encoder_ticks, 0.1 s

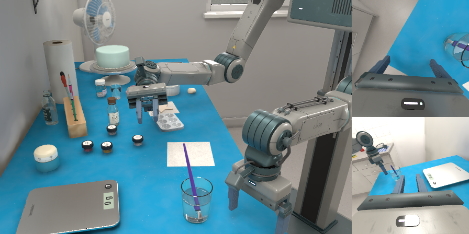R joints 29 4 72 71 -62 -63, 757 -109 167, 53 81 -25, 81 -57 -11, 30. L joints 42 0 55 0 -97 0, 724 240 53, 0 0 -100, 0 -100 0, 110. Torso joints 887. Camera 1172 546 542, -55 -71 -44, -79 61 0
2374,2093,2863,2856,1339,1327,30,2530,2048,2676,2047,939,2048,110,887

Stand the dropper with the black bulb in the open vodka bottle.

2349,2166,2954,2802,1377,1503,30,2530,2048,2675,2047,940,2048,110,887
